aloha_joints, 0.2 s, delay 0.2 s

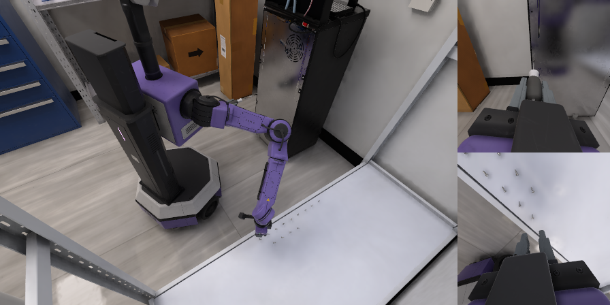R joints 70 54 -29 95 -85 57 59, -15 -584 262, 0 0 -100, -84 -54 0, 23. L joints 36 23 96 77 -87 52 -82, 587 2 397, 92 -38 -1, -37 -90 -23, 29. Torso joints 364. Base. Camera -403 -727 1312, 51 41 -76, 60 -80 -3
[0.631, 0.402, 1.680, 1.339, -1.525, 0.912, -1.427, 0.31, 1.217, 0.942, -0.506, 1.659, -1.479, 0.990, 1.023, 0.24, 0.364, 0.000, 0.000, 0.000]

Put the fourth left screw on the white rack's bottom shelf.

[0.642, 0.388, 1.671, 1.318, -1.524, 0.921, -2.152, 0.21, 1.215, 0.942, -0.503, 1.657, -1.479, 0.988, 1.024, 0.24, 0.365, 0.000, 0.000, 0.000]
